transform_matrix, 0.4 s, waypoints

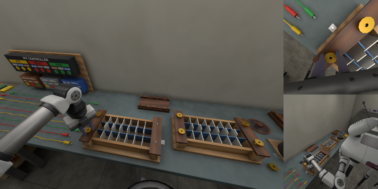R 495 325 952, 0 0 -100, 84 -54 0, 27. Base. Camera 254 16 1409, 77 15 -63, 19 -98 0
matrix: 0.538 0.843 -0.004 0.495 0.843 -0.538 -0.003 0.325 -0.004 -0.002 -1.000 0.952; gripper: 0.027
base: 0.000 0.000 0.000

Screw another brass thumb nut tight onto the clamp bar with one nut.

matrix: 0.685 0.728 -0.002 0.495 0.728 -0.685 0.000 0.325 -0.002 -0.001 -1.000 0.952; gripper: 0.000
